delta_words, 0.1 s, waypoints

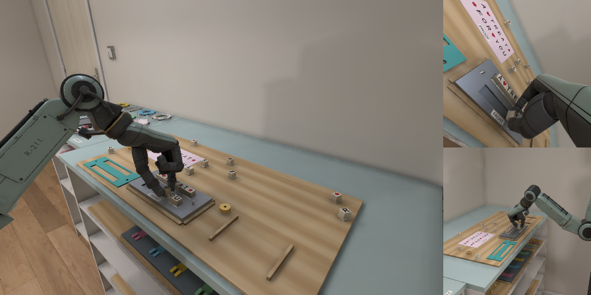R -138 307 477, 28 90 -34, 69 6 73, 4, tips 19 38 148, 21 69 151, 8 53 84, -13 50 75. Base. Camera 1220, 0 40 92, 100 1 0

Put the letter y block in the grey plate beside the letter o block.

R right 2 down 4 close 4t500503499i500497499m500500500r500499501 B501500500
